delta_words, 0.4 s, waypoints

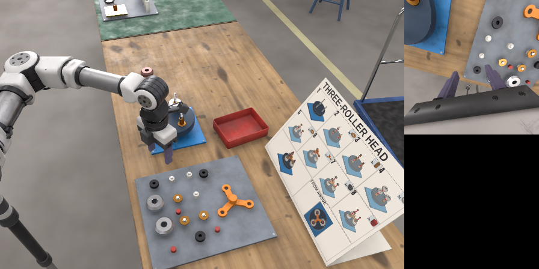R -117 735 630, 0 100 1, 73 0 -68, 61. Base. Camera 842, 0 72 69, 100 -1 0

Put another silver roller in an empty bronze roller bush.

R left 12 down 58 near 108 cw 1 B500500500
